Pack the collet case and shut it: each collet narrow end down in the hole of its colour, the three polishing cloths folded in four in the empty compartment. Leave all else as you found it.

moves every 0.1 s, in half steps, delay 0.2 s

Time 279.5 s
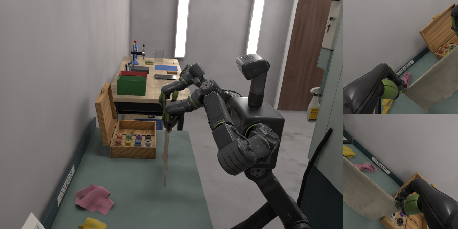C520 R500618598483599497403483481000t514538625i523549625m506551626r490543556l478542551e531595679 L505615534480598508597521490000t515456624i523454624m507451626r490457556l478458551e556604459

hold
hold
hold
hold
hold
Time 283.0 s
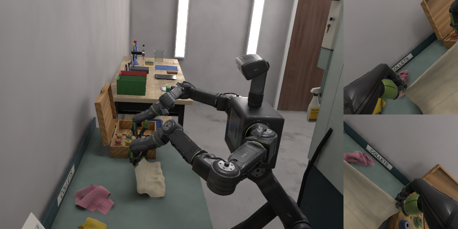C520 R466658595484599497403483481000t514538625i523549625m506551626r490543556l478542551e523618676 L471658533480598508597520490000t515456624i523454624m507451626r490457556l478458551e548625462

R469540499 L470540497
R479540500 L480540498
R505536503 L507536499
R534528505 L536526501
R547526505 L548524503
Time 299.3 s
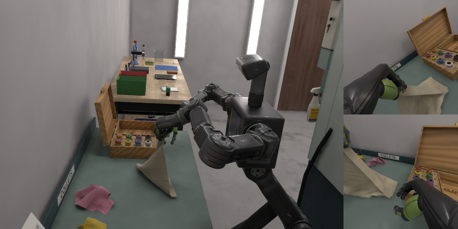C520 R506671616504582443401495486024t515527624i524566625m506566625r490540566l478539559e570626711 L498638558482596520597521489000t514458624i522455624m506453626r490457556l478458551e542606470

hold
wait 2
R502498496
L502498496
R502498496
hold
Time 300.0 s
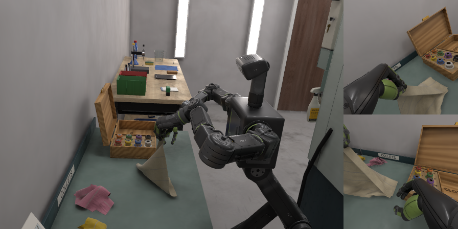C520 R506671615504582443401496486024t515527624i524566625m506566625r490540566l478539559e570626711 L498638558482596520597521489000t514458624i522455624m506453626r490457556l478458551e542606470

hold
L503490504
L502482508
L501474512
L500468513501502503500
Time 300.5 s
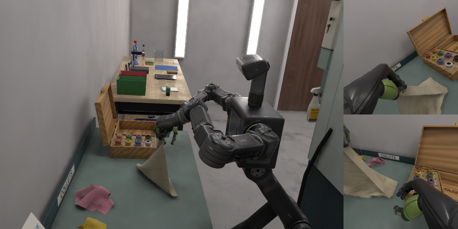C520 R506671615504582443401496486024t515527624i524566625m506566625r490540566l478539559e570626711 L498636559482596520597521489000t514458624i522455624m506453626r490457556l478458551e542605470

L499462518
L498458520501502503500
L498456520501502503500
L498456520501502503500
L499454518501502503500
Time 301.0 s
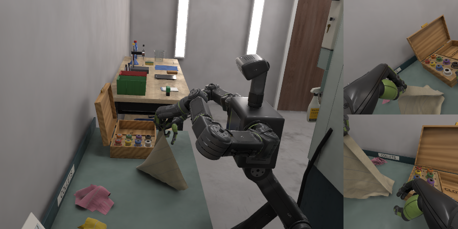C520 R506671615504582443401496486024t515527624i524566625m506566625r490540566l478539559e570626711 L497627564480596521597523488000t514458624i522455624m506453626r490457556l478458551e539599475

L499454515501502503500
L498452512
L499454511
L498452508
L500454504
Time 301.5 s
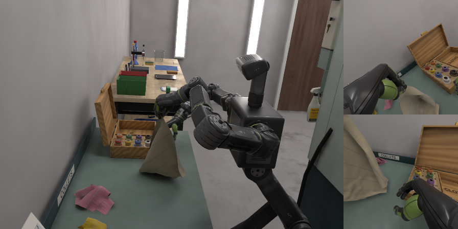C520 R506671615504582443401496486024t515527624i524566625m506566625r490540566l478539559e570626711 L495614569479595521596524487000t514458624i522455624m506453626r490457556l478458551e538593480

L501462503e503478511
L499468502e504480509
L499474502
L502480501
hold
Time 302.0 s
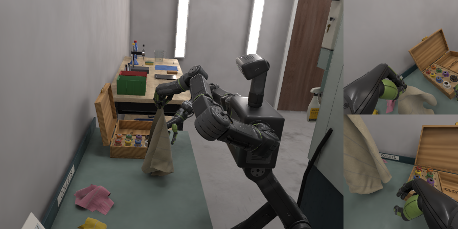C520 R506671615504582443401496486024t515527624i524566625m506566625r490540566l478539559e570626711 L494605570479595521596524487000t514458624i522455624m506453626r490457556l478458551e538588483

hold
hold
hold
L501498498
hold
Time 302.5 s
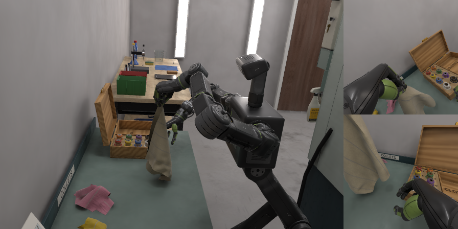C520 R506671615504582443401496486024t515527624i524566625m506566625r490540566l478539559e570626711 L495604571479595521596524487000t514458624i522455624m506453626r490457556l478458551e538587484

hold
hold
hold
hold
hold
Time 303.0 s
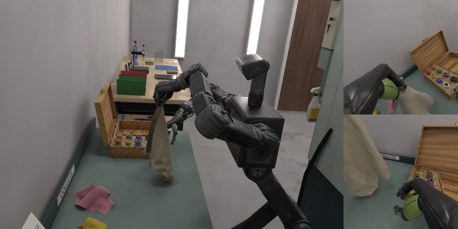C520 R506671615504582443401496486024t515527624i524566625m506566625r490540566l478539559e570626711 L494604571479595521596524487000t514458624i522455624m506453626r490457556l478458551e538587484

hold
hold
hold
hold
hold
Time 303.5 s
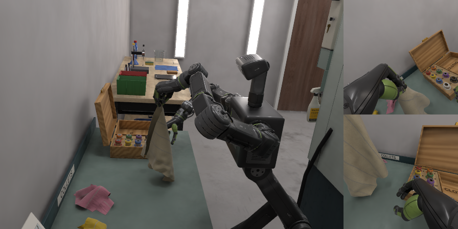C520 R506671615504582443401496486024t515527624i524566625m506566625r490540566l478539559e570626711 L494604571479595521596524487000t514458624i522455624m506453626r490457556l478458551e538587484

hold
hold
hold
hold
hold
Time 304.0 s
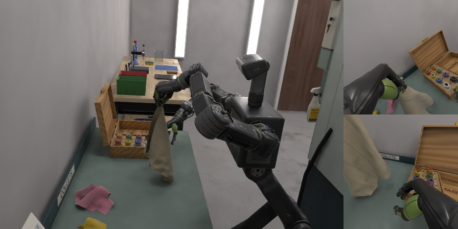C520 R506671615504582443401496486024t515527624i524566625m506566625r490540566l478539559e570626711 L494604571479595521596524487000t514458624i522455624m506453626r490457556l478458551e538587484

hold
hold
hold
hold
hold
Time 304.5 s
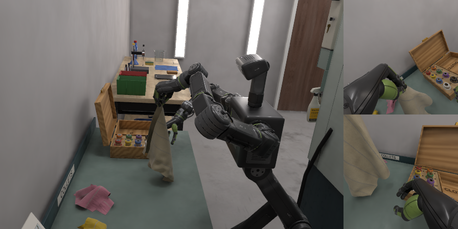C520 R506671615504582443401496486024t515527624i524566625m506566625r490540566l478539559e570626711 L494604571479595521596524487000t514458624i522455624m506453626r490457556l478458551e538587484

hold
hold
hold
hold
hold
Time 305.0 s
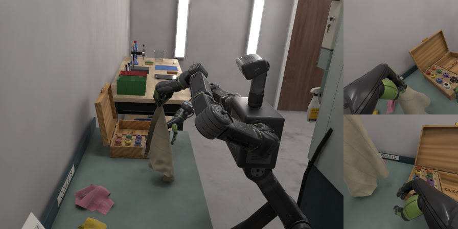C520 R506671615504582443401496486024t515527624i524566625m506566625r490540566l478539559e570626711 L494604571479595521596524487000t514458624i522455624m506453626r490457556l478458551e538587484

hold
hold
hold
hold
hold
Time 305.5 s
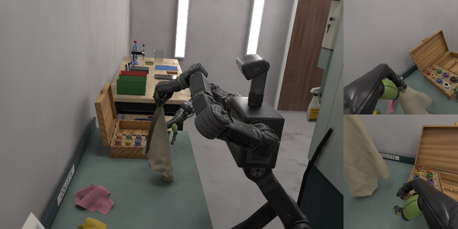C520 R506671615504582443401496486024t515527624i524566625m506566625r490540566l478539559e570626711 L494604571479595521596524487000t514458624i522455624m506453626r490457556l478458551e538587484

hold
hold
hold
hold
R496492503498498499500t500492500i500508500m500508500 L504490497500504500500
R491484509498494499500 L503484499498506499500
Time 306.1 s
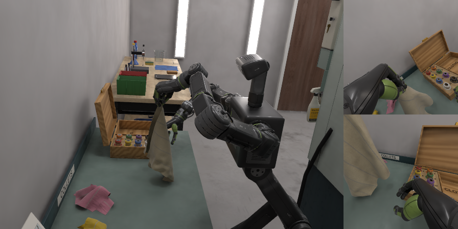C520 R506671615504582443401496486024t515527624i524566625m506566625r490540566l478539559e570626711 L494604571479595521596524487000t514458624i522455624m506453626r490457556l478458551e538587484

R486478513496492498500 L504478502497508501500
R483476514495490497500 L504476502497510501500
R479472518495488497500 L504472502499512502500
R475468521494488499500 L503468504499514502500
R472466519494486499500 L504466505497516501500
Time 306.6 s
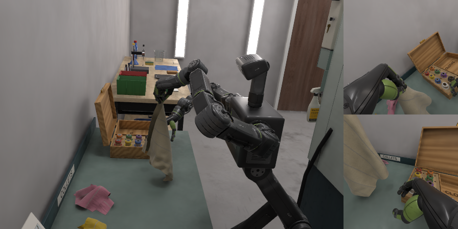C520 R503667619510580441402497480040t515519624i524574625m506574625r490540566l478539559e571625711 L495599571480596521595524480000t514458624i522455624m506453626r490457556l478458551e539586484

R471468516493484496500 L505470507497518501500
R475474509495486497500 L503480506498522504500
R482484504496488498500 L503490504500524504500
R486488501498490499500 L503494499501526503500
R485488499498490499500 L504494500501528503500
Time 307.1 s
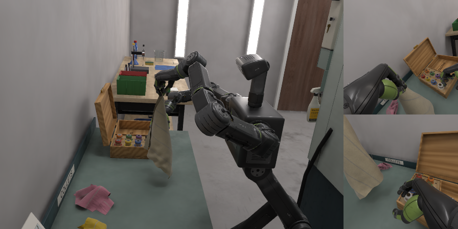C520 R496660623519577438405498469040t515519624i524574625m506574625r490540566l478539559e568625710 L495593574482596522590525465000t514458624i522455624m506453626r490457556l478458551e538586485

R483488498496490498500 L504494502500528504500
R483490498496490498500 L504496505500526504500
R482492499498490499500e477496492 L504496505500526504500
R482490499499490497500e473498487 L504496505500526504500
R483488498499490497500e471504487 L504498502501528503500
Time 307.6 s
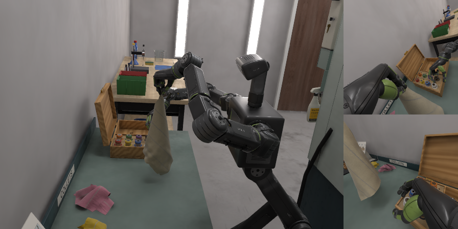C520 R490657624527574439409499459040t515519624i524574625m506574625r490540566l478539559e561625708 L495592575485595526576528442000t514458624i522455624m506453626r490457556l478458551e536592483

R484492496496490498500 L504496502501528503500
R483490498498490499500e474516486 L504498502498526504500
R485488499498492499500e473528483 L506494506500524504500
R488492498498492499500e477536483 L504498505501520503500
R489494499498492499500e479532484 L504496502501518503500
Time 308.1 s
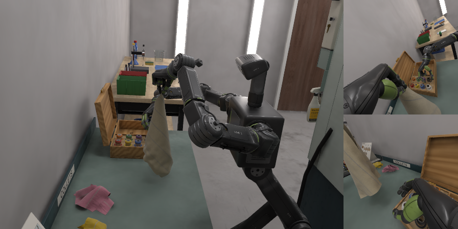C520 R486655624533573440413500451040t515519624i524574625m506574625r490540566l478539559e555627705 L496591576489595529560530426000t514458624i522455624m506453626r490457556l478458551e534596484

R491494500498494499500e479526484 L504496502501516503500
R494492499500496500500e484528484 L504498500499514502500
R495494497500496500500e485522485 L504496500499510502500
R496496498e488514489 L503498499500506500500
Re494510494 L503500499500504500500
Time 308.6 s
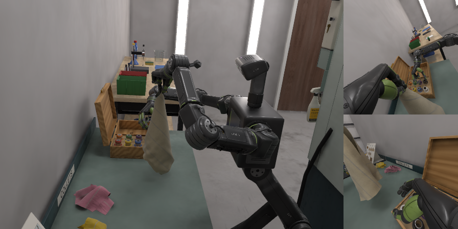C520 R482654624538571441416500446040t515519624i524574625m506574625r490540566l478539559e549636700 L496591578492595531545531416000t514458624i522455624m506453626r490457556l478458551e532598486

R501498498500500500500
R504498497
hold
L502498496
hold
